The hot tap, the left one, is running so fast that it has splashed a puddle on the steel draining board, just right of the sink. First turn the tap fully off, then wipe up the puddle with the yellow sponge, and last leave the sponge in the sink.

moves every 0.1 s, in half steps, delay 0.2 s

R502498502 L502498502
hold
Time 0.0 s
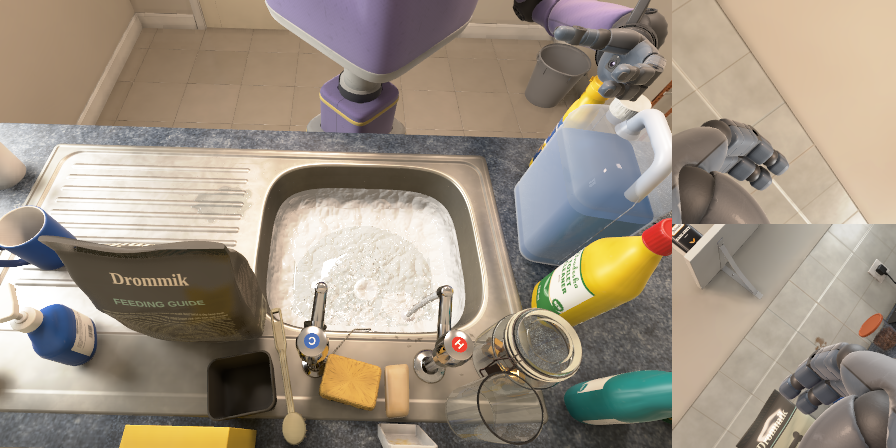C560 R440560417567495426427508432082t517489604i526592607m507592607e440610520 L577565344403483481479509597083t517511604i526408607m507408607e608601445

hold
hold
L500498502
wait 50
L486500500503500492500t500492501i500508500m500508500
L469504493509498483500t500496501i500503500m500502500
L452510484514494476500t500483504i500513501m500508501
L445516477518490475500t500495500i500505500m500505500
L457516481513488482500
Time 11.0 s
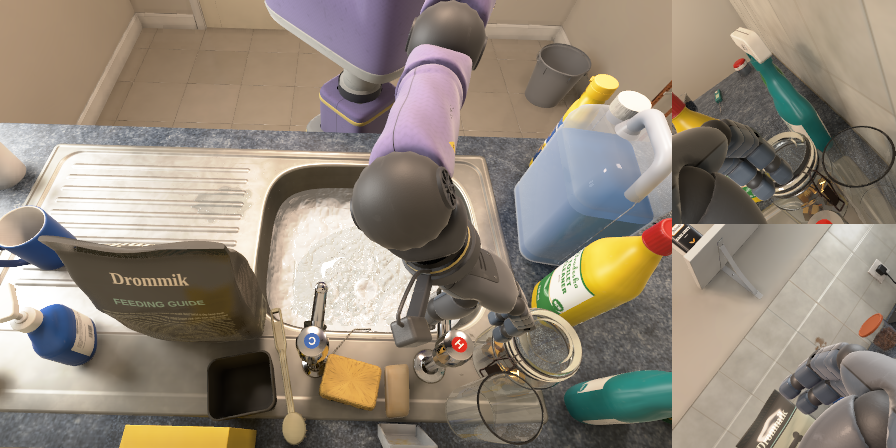C560 R440560417567495426427508432082t517489604i526592607m507592607e440611520 L539601276498599488400499504065t517500606i526420607m507420607e539569355

L509554497504514499500t500496500i500505500m500505500
L504544501502506498500t500496500i500505500m500505500
L502530502t500496500i500505500m500505500
L502518502t500496500i500505500m500505500
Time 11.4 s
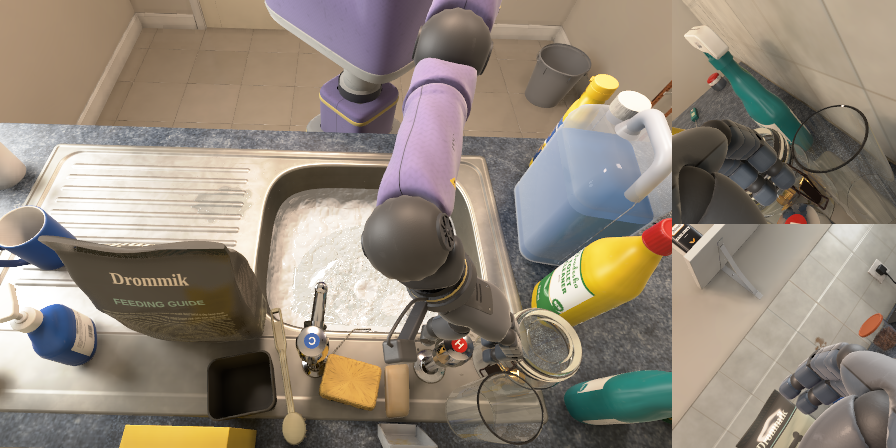C560 R440560417567495426427508432082t517489604i526592607m507592607e440611521 L541613274499600493401500516053t517495606i526426607m507426607e540570355

L501508504t500496500i500505500m500505500
Lt500496500i500505500m500505500
Lt500496500i500505500m500500499
Lt500496500i500506500m500499500
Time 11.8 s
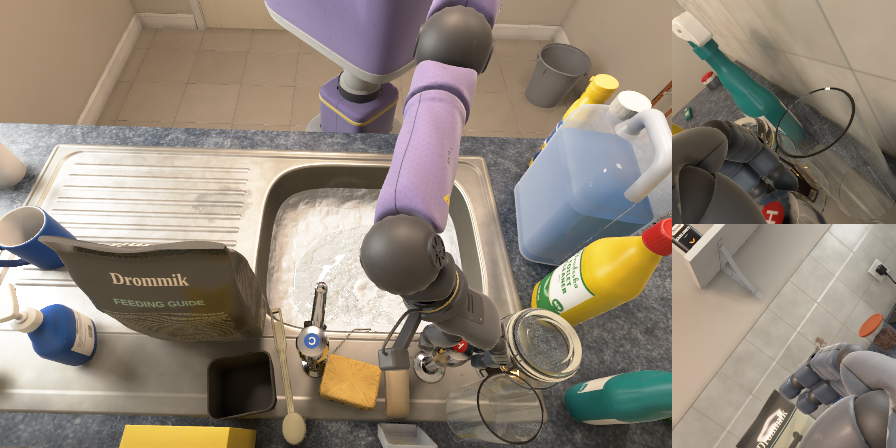C560 R440560417567495426427508432082t517489604i526592607m507592607e440611520 L541617274500600493401501516044t517490606i526431607m507431607e540570355

L499496504t500492500i500510500
L499496504500504500500t500489500i500511500
L499496504500506500500t500498500i500503499m500502499
L499496506500506500500t501488498i500511497m500506498
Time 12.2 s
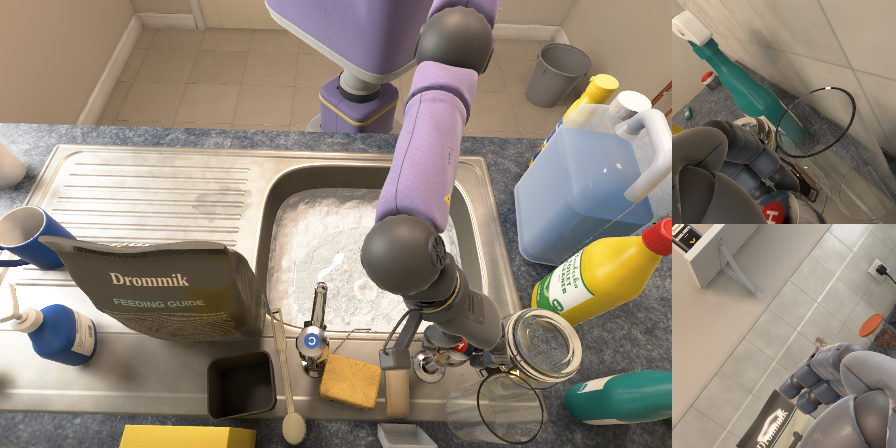C560 R440560417567495426427508432082t517489604i526592607m507592607e440611520 L542617273500600493401501516037t517485606i526433607m507433607e540570355

L499498504500508500500t502476492i500520493m500511496
L499496504500508500500t502469489i500524491m500514496
L499496504498510500500
L499496504498524500500t501469489i500526491m500516496
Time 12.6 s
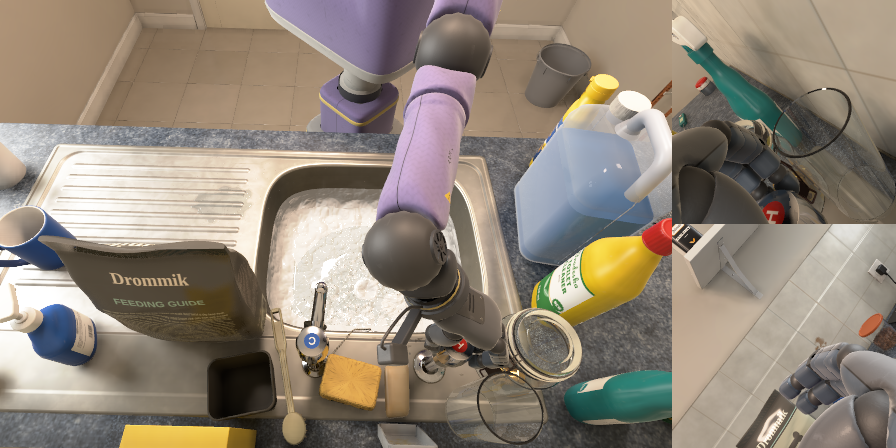C560 R440560417567495426427508432082t517489604i526592607m507592607e440611520 L542618274499600494402501522033t518482606i526434606m507434606e541574356

L499496504498544498500
L500496502499564496500
L498496502499576496500t498469488
L498496502499580494500
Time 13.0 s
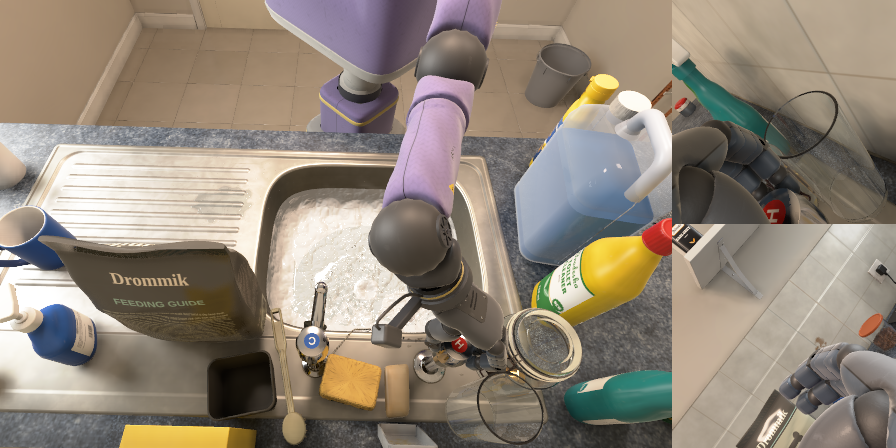C560 R440560417567495426427508432082t517489604i526592607m507592607e440611520 L542618274499600493410502544032t521482606i526435606m507435606e546585361

L498496502499582494500
L498496502497582493500t496468488
L498496502497582493500
L498496502497584493500
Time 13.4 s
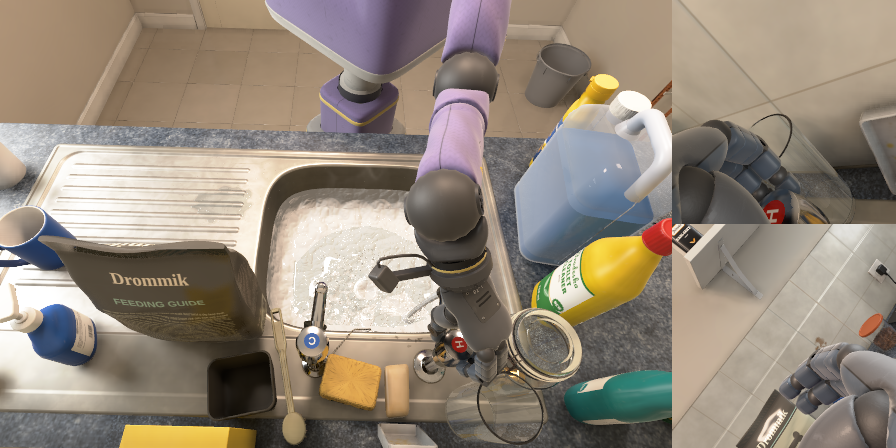C560 R440560417567495426427508432082t517489604i526592607m507592607e440611520 L542618274499600494448504586031t521482605i526435607m507435607e558595367

L498496502497582493500
L498496502497582493500
L498496500497566495500
L498496500496546497500t495468488m500514496
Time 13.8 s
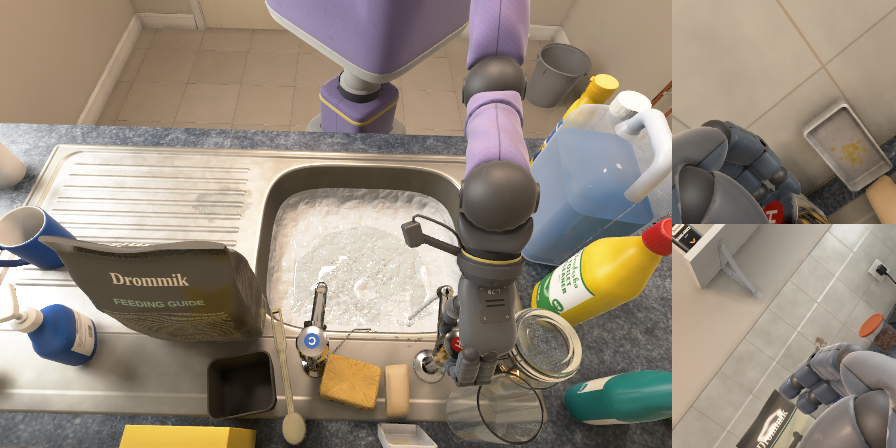C560 R440560417567495426427508432082t517489604i526592607m507592607e440611520 L542617274499600494505506600032t521482605i526435607m507435607e570595367

L496496499498532498500
L496496499498528498500
L498496500498528498500
L498496502498530498500
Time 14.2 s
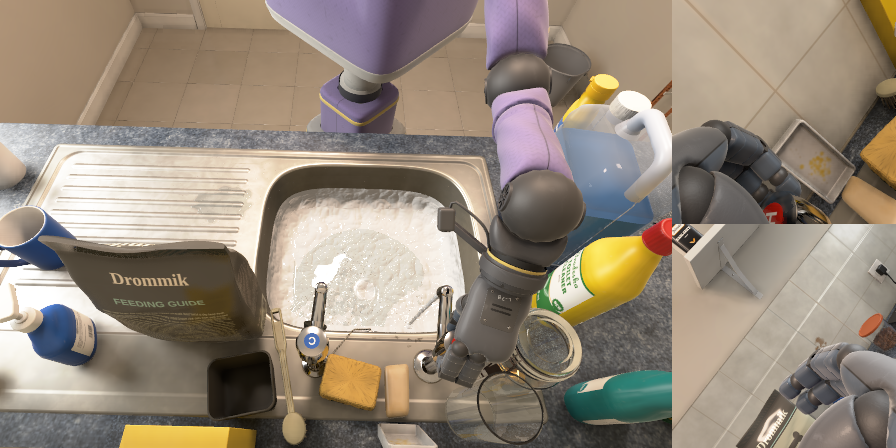C560 R440560417567495426427508432082t517489604i526592607m507592607e440611520 L542617274500600495536505593032t520483605i526436607m507436607e574592365

L498496500498528498500
L498496500498526498500
L498496500498526498500t494467488i500522491m500512496
L498496500498526498500
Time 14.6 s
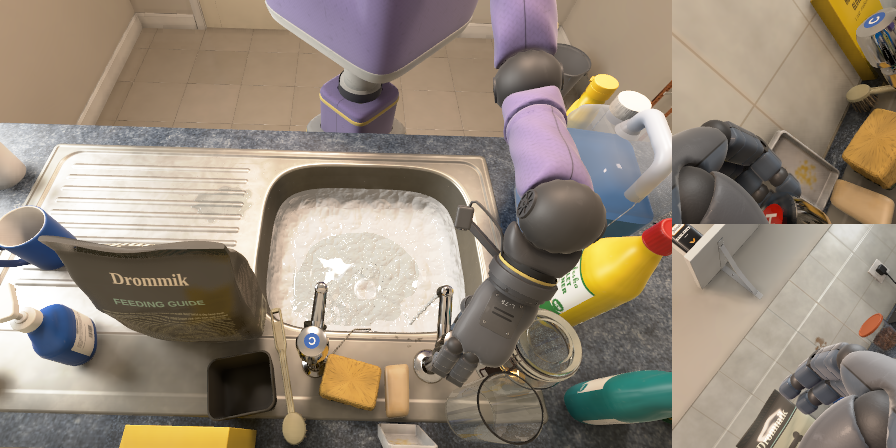C560 R440560417567495426427508432082t517489604i526592607m507592607e440611520 L542617274500600496554503584032t520484605i526437607m507437607e576589363

L498496500498524498500
L498496500500524498500
L498496500500526498500
L498496500499534496500
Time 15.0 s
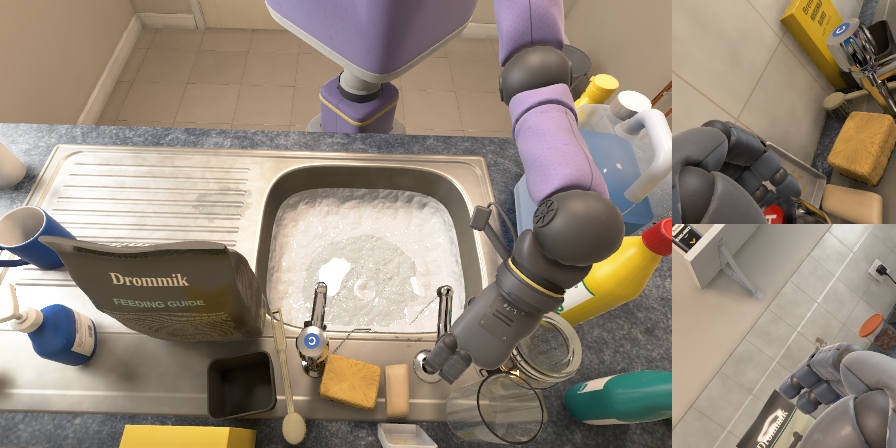C560 R440560417567495426427508432082t517489604i526592607m507592607e440611520 L542617274502600496568502573032t519484605i526437607m507437607e576586361

L498496500499542496500
L498496500499542496500
L500494500499536496500t493466488m501511497
L498494500498524498500
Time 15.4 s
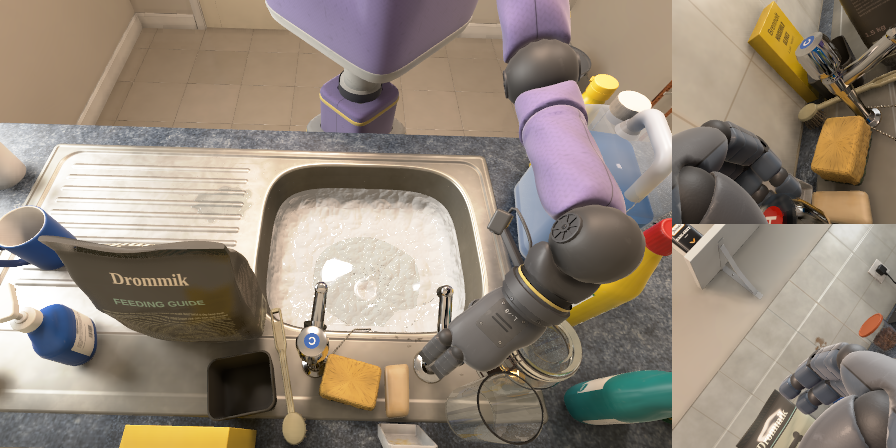C560 R440560417567495426427508432082t517489604i526592607m507592607e440611520 L542617274503600497584499554032t520484605i526437606m507437606e574580357

hold
hold
Lt489466487m501510497
hold
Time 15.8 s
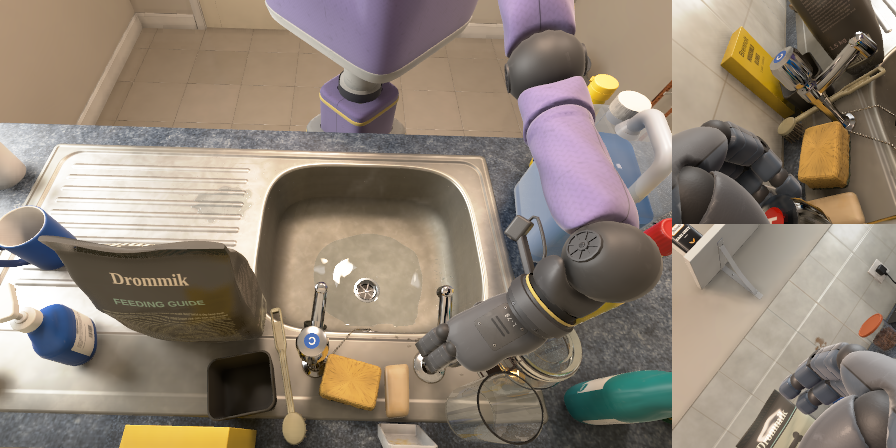C560 R440560417567495426427508432082t517489604i526592607m507592607e440611520 L542617274504600496590498543031t522484605i526438606m507438606e572577355

hold
Lt492469490i500518493m501508498
L500492500t495487498i500508498m500503499
L500486500t500501500i500499500m500499500
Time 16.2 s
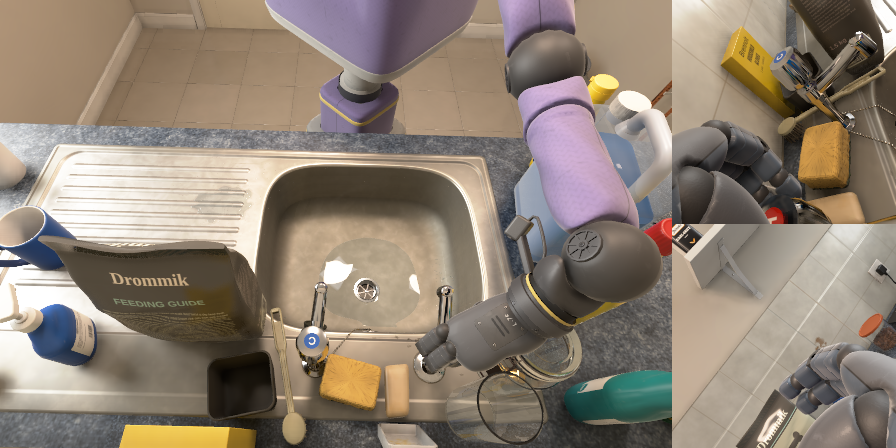C560 R440560417567495426427508432082t517489604i526592607m507592607e440611520 L542617274504600496590498543031t522484605i526438606m507438606e572577355

L500478500500502500500t500503500i500497500m500497500
L500460500500496502500t499504500i500495500m500495500
L499448504501488506500t497512499i500486500m500485500
L491444505502478511500t495524498i500476500m500476500
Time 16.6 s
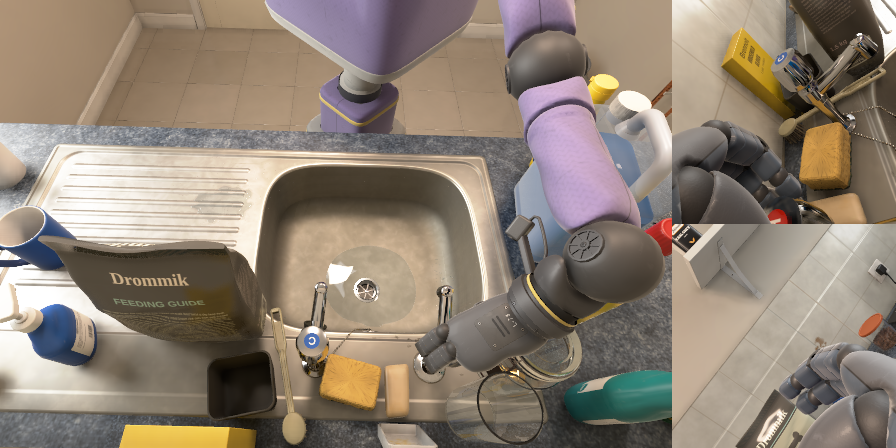C560 R440560416567495426427509432082t517489604i526592607m507592607e440611520 L541616274504600496591498542036t523488606i526437606m507437606e572577355

L481446503504472511500t495519499i500480500m500480500
L469456503504468511500t496511500
L465468504504468513500t498501500
L463482502504468513500
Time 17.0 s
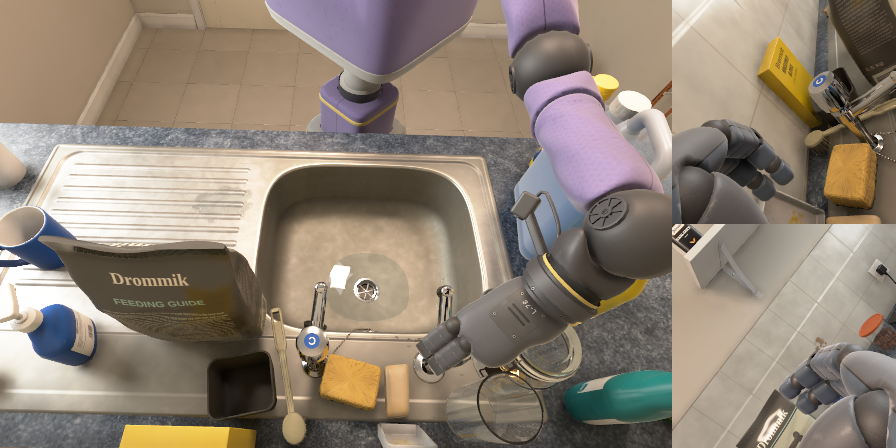C560 R440560417567495426427508432082t517489604i526592607m507592607e440611520 L538604274498600498582503557079t518509605i526414607m507414607e574578356

L464490500504468513500
L464500500504468513500t500499500
L464510500504468515500
L466518498504468515500
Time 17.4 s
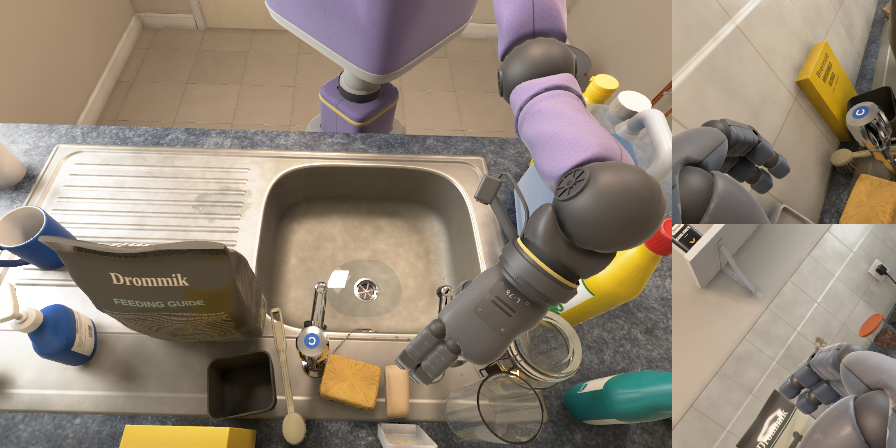C560 R440560417567495426427508432082t517489604i526592607m507592607e440611520 L530601273488599500565508575081t517508605i526412606m507412606e570582358

L466526496504468515500
L466536494504468515500
L467544492504468515500
L469552493503468517500
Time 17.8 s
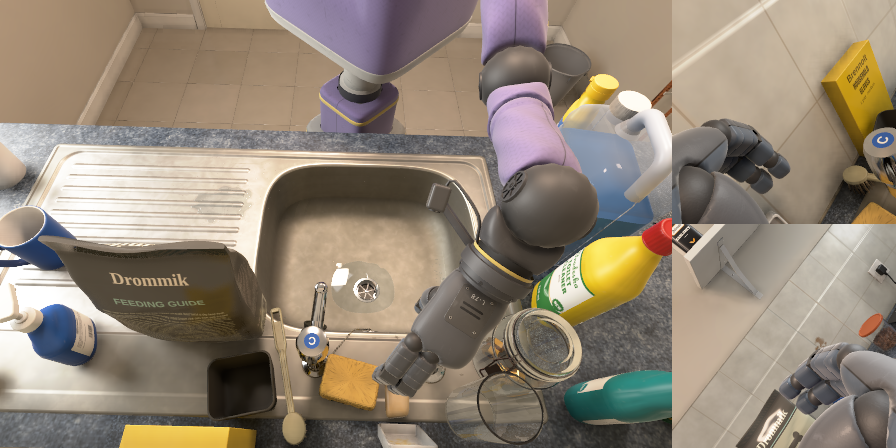C560 R440560417567495426427508432082t517489604i526592607m507592607e440611520 L522607272478597499544511589080t517508605i526412606m507412606e565587361

L471558493501468516500
L473560493502472514500
L475556492502476514500
L481548493500480512500
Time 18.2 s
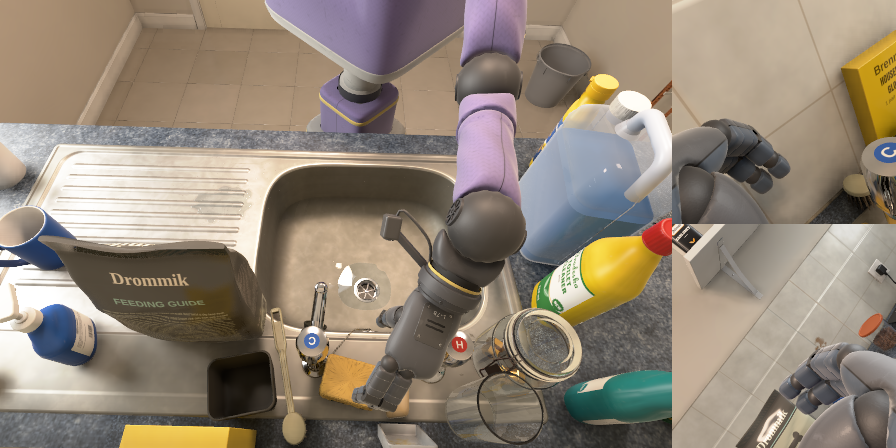C560 R440560417567495426427508432082t517489604i526592607m507592607e440611520 L515619270467594494521513597080t517508605i526412606m507412606e558592365

L487536496501484508500
L492518501
L498504502
hold
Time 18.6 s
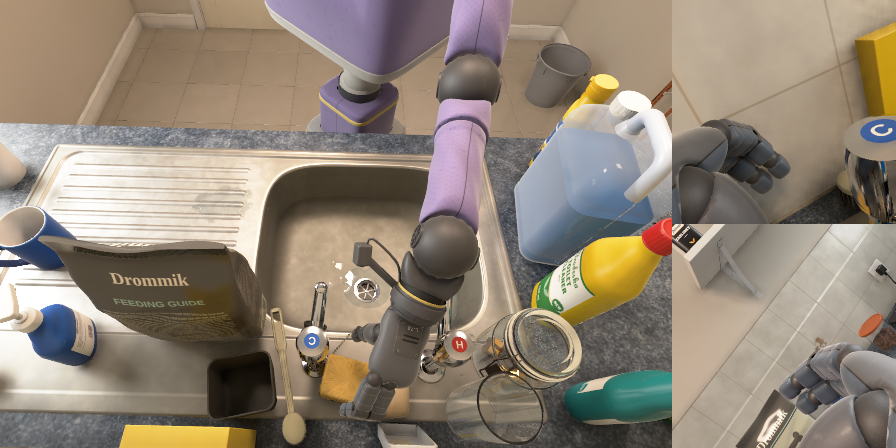C560 R440560417567495426427508432082t517489604i526592607m507592607e440611520 L511629268461592491507513599080t517508605i526412606m507412606e554593366

hold
hold
hold
L499512504498498502500
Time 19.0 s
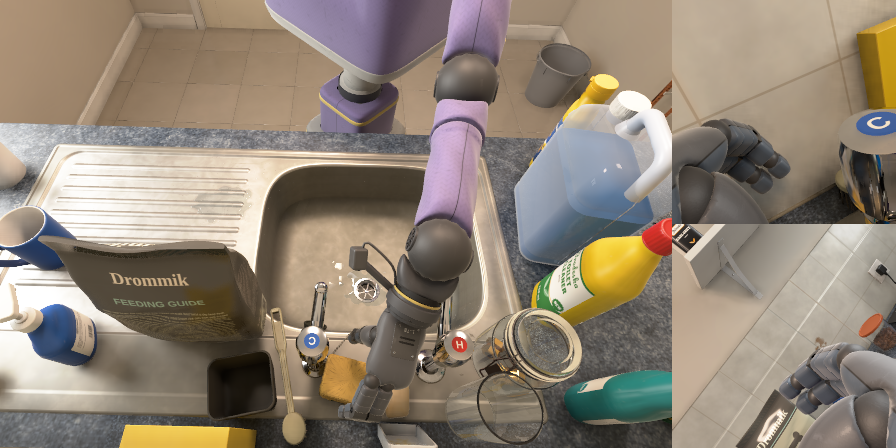C560 R440560417567495426427508432082t517489604i526592607m507592607e440611520 L511629268461592491507513599080t517508605i526412606m507412606e554593366

L495530505495496503500
L495546507493496505500
L497550506
L497546504496498501500
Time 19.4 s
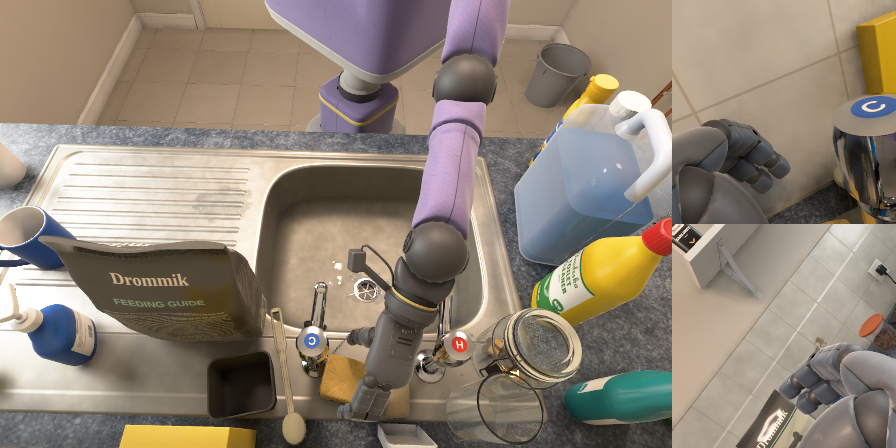C560 R440560417567495426427508432082t517489604i526592607m507592607e440611520 L510634268460591488505515599080t517508605i526412606m507412606e553594367

L498536502
L500526502500500502500
L502514502
L502504502
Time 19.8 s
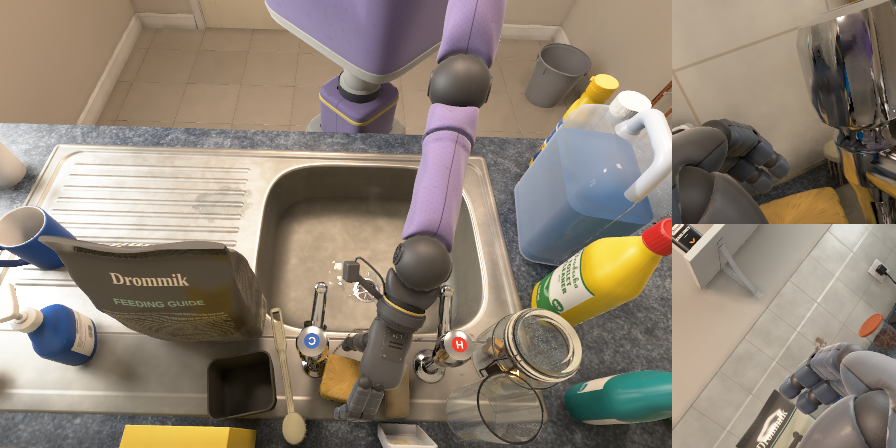C560 R440560417567495426427508432082t517489604i526592607m507592607e440611520 L510644268459590485503518598080t517508605i526412606m507412606e551593367

L501500504
hold
hold
L502498502t500486501i500512500m500512500
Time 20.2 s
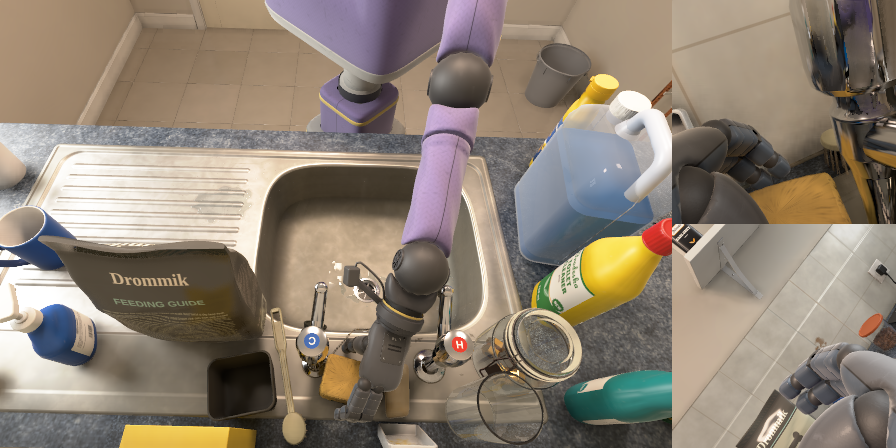C560 R440560417567495426427508432082t517489604i526592607m507592607e440611520 L510646268458590486503517598080t517508605i526412606m507412606e551593366

hold
L500498502t500487500i500512500m500512500
Lt500490500i500512500m500512500
Lt499498500i500502500m500501500
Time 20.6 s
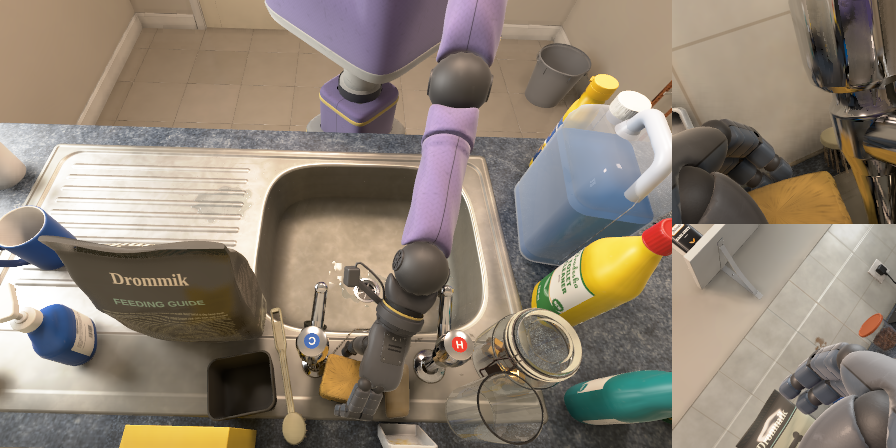C560 R440560417567495426427508432082t517489604i526592607m507592607e440611520 L510646268458590486503517598060t517497606i526422607m507422607e551592366

L501492504t500493500i500506500m500504500
L501480504500502500500t500491499i500506499m500503499
L501468506500504500500
L504458525500512498500t500492500
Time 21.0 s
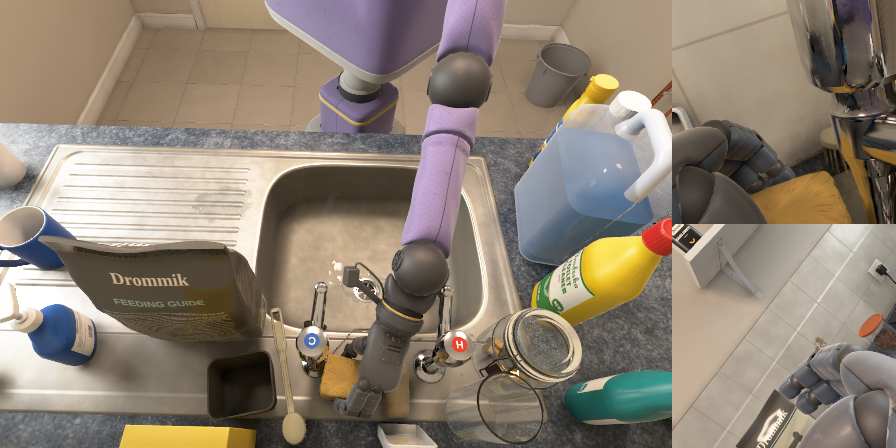C560 R440560417567495426427508432082t517489604i526592607m507592607e440611520 L510646268458590486503517598054t517495606i526426607m507426607e551593366

L506456552500520498500t500492500i500506500m500503500
L507478582499528496500m500503500
L507504603499534496500i500506500m500503500
L503518614501536496500t500493500m500503500
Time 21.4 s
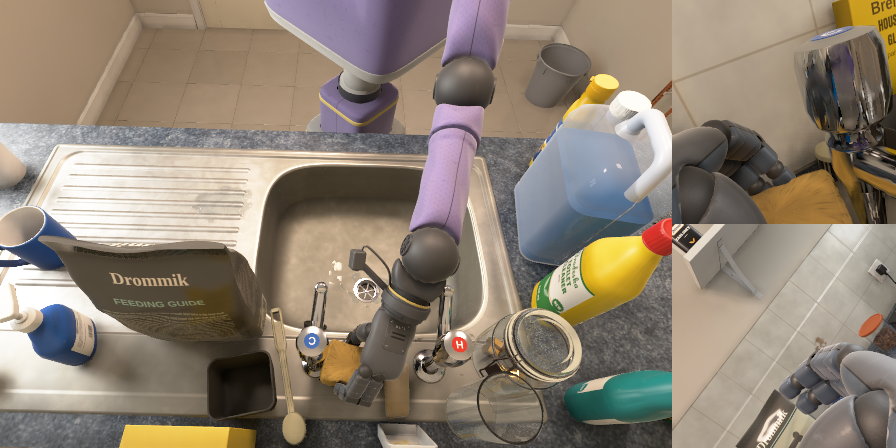C560 R440560417568495426427508432082t517489604i526592607m507592607e440611520 L510638275458590490514517597046t518490606i526429606m507429606e560601374

L500516613501538496500t499492499i500506499e551534559
L495514615503538496500m500503499
L492510612502538498500
L486506611502540498500t500492499i500506499m500503499
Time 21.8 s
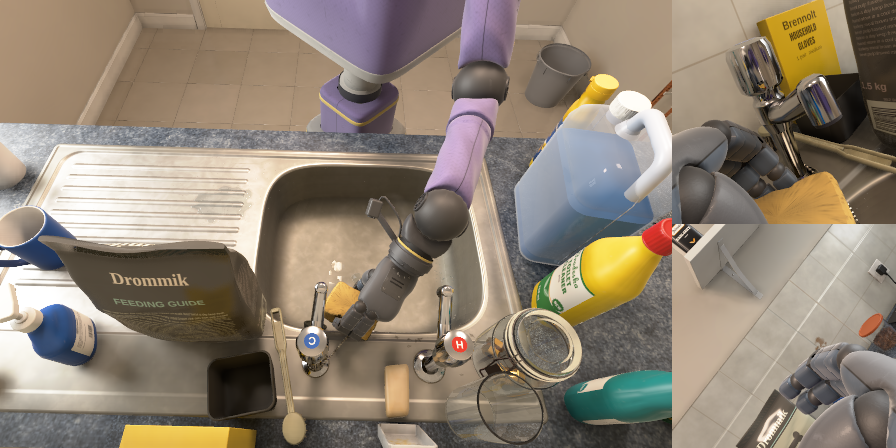C560 R440560417567495426427508432082t517489604i526592607m507592607e440610521 L511642299461592501540516590043t517489606i526430606m507430606e571609387

L480502608500540498500m500503500
L473498603502540500500m500503500
L463492599504540503500
L452484593503538505500i500506499m500503500
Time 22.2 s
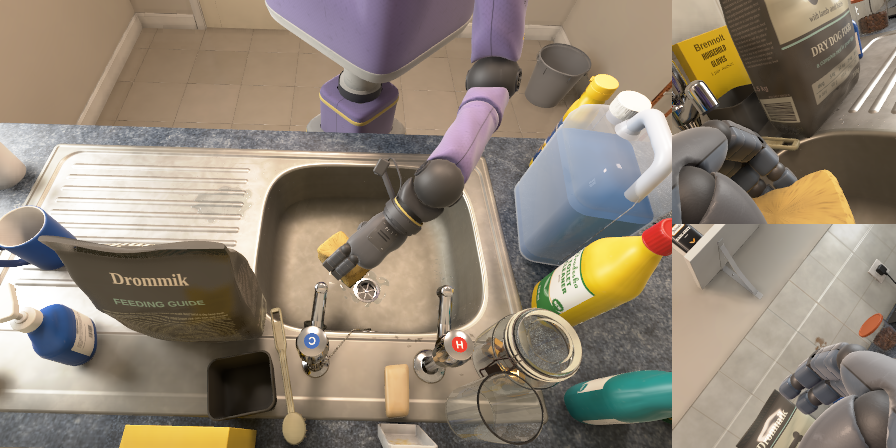C560 R440560417568495426427508432082t517489604i526592607m507592607e440610521 L507643322464593513565515575041t517488605i526431606m507431606e580612395

L443480588503538505500
L439474575505536505500m500503500e475504494
L440470559505530507500t500492499
L446472544503524507500
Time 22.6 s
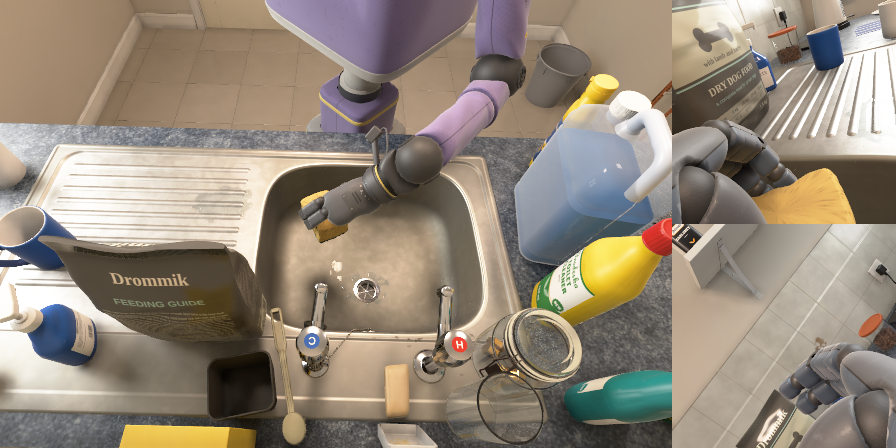C560 R440560417567495426427508432082t517489604i526592607m507592607e440610520 L496640342467591525583515554040t517488605i526432606m507432606e579612396

L459478530503516505500t500493500
L477486516502508502500i500505500
Lt500494500i500504500
hold
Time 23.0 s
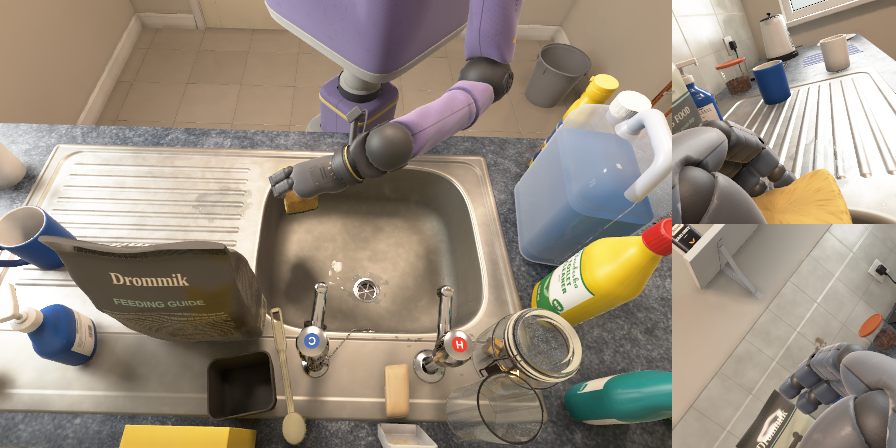C560 R440560417567495426427508432082t517489604i526592607m507592607e440610520 L486636350468589532590517541040t517488606i526432606m507432606e573612394

Lt500495500
Li500503500m500502500
hold
Lt500492499i500505499
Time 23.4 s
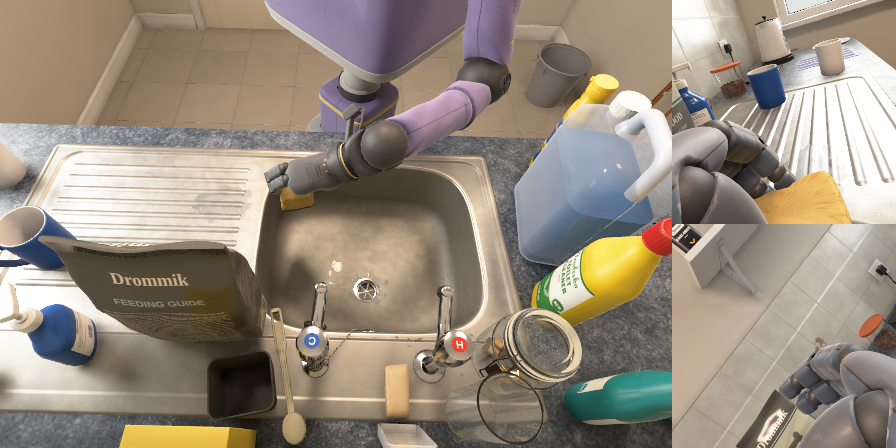C560 R440560417567495426427508432082t517489604i526592607m507592607e440610520 L485635350468589532590517541041t517489606i526432607m507432607e573612394

L502498500t500490499i500506499m500504499
hold
L500498500
Lt500493499i500505499
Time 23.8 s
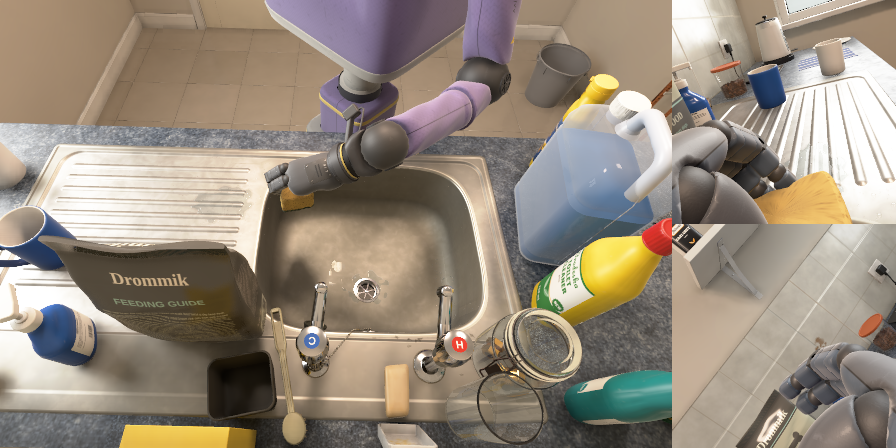C560 R440560417567495426427508432082t517489604i526592607m507592607e440610520 L485636350468589532590517541041t517488606i526432607m507432607e573612394

Lt500494499i500504499m500502499
L495500505t500496500i500503500m500501500
L480504509t500497500i500502500
L461510516500502502500t500496500
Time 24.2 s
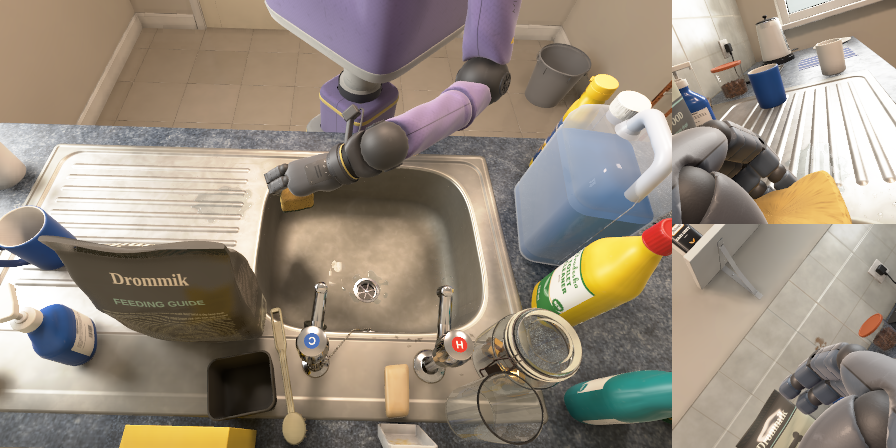C560 R440560417567495426427508432082t517489604i526592607m507592607e440610520 L485636350468589532590517541040t517488606i526433606m507433606e573612394

L446514521t500492499i500505499m500503499
L435516526t500490499i500506499
L433518525m500504500
L442522523t500490499i500506499
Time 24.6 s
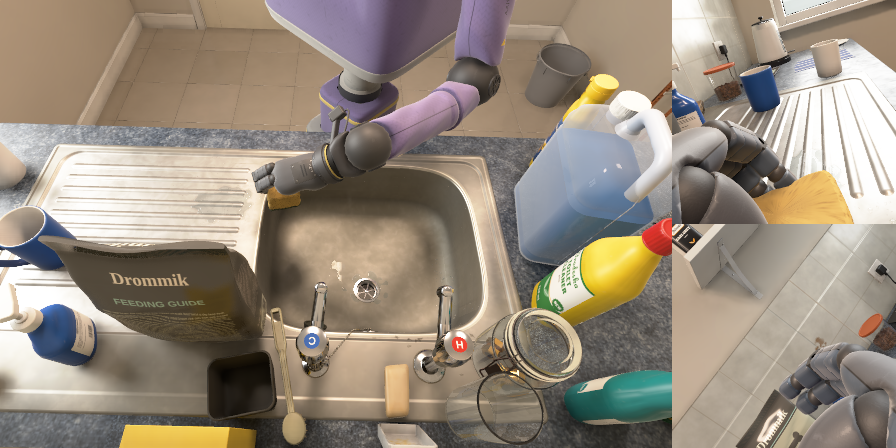C560 R440560417567495426427508432082t517489604i526592607m507592607e440610520 L476639353468589533590518540042t517489606i526432607m507432607e565613395

L457528517t500491499m500503500
L476530512t499493499i500504499
L491526507t499495500m500502500
L491516503t499496500i500503500e497496491
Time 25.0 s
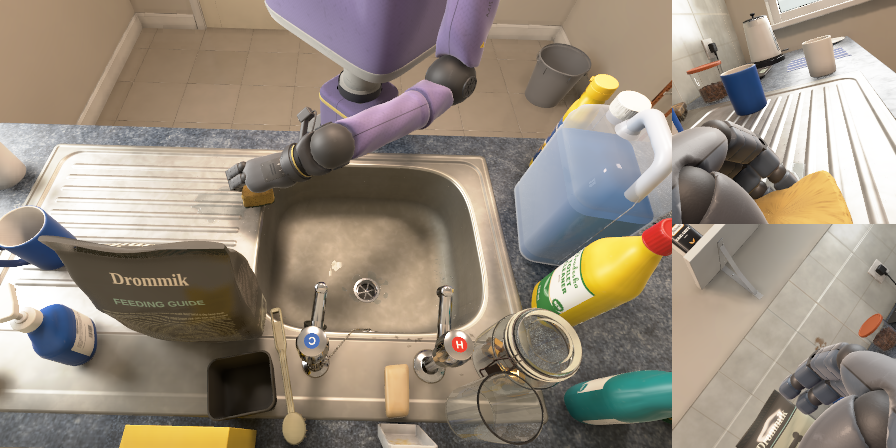C560 R440560417567495426427508432082t517489604i526592607m507592607e440610520 L464645357468589533590518540039t518487606i526433607m507433607e557614396

L484506501i500502500m500501500e493492483
L471502501t500496500
L461500504t500493499i500503499
L457500505t500491499i500504499m500503499e469488481
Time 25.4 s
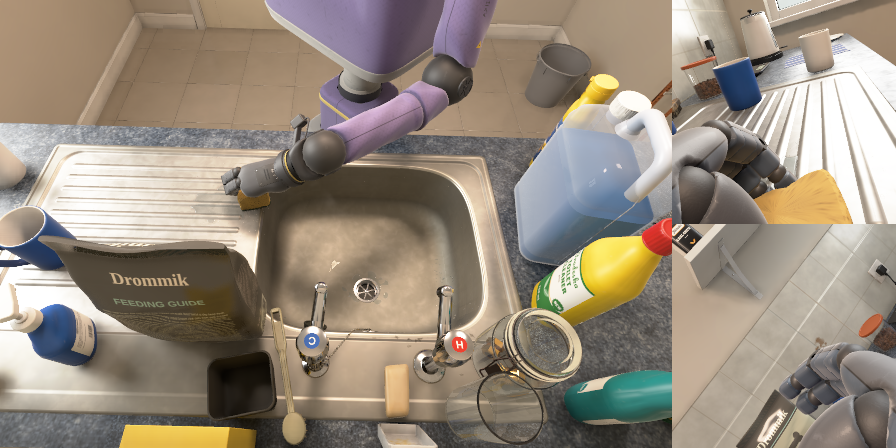C560 R440560417567495426427508432082t517489604i526592607m507592607e440610521 L462648358468589532590518540041t517489606i526433607m507433607e557613395

L457500505t500489499i500506499e469486477
L457500501e467484480
L455498505e463482480
L455498505t499492499i500504499e465480476
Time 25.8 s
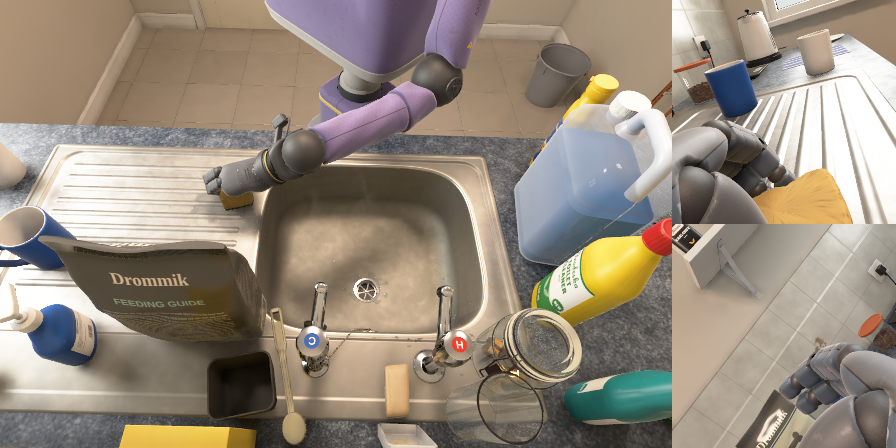C560 R440560417567495426427508432082t517489604i526592607m507592607e440610521 L452648358468589532590518540040t518488606i526433606m507433606e548610390

L455500503t499494500i500503500m500502500e465478476
L457500501t499495500m500501500e461478481
L457498501t499496500i500502500
L460498497
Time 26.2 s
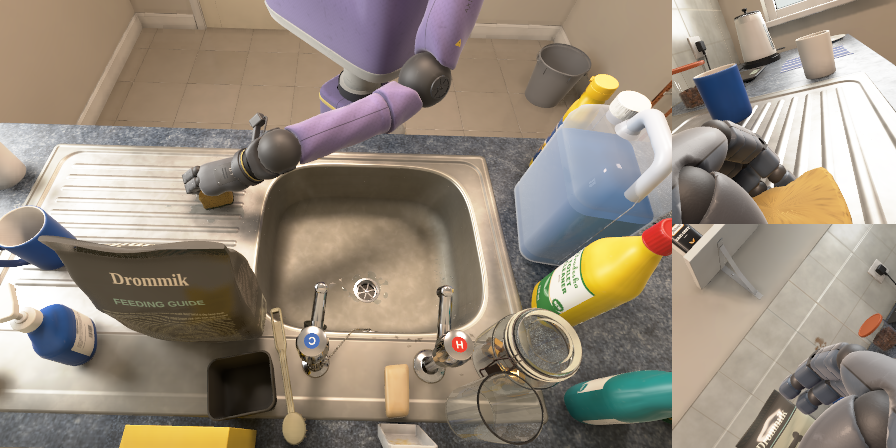C560 R440560417567495426427508432082t517489604i526592607m507592607e440610521 L442648358468589532590518540040t518488606i526433606m507433606e541606386

L466498486t500493499i500503500m500502500
L476500474t500491499i500505499m500503500
L488500462t500490499
L501498458
